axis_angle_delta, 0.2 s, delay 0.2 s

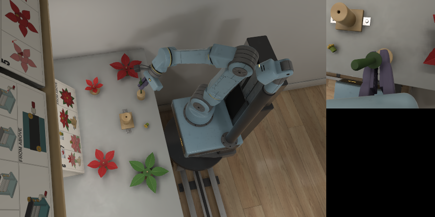R 370 -67 106, 64 19 -75, 28 -96 -1, 5. Camera 517 626 1337, -16 -41 -90, -97 22 8

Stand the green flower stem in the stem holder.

position: 2.7 3.5 3.3; rotation: 0.13 -0.17 0.98 3.6; gripper: 0.0
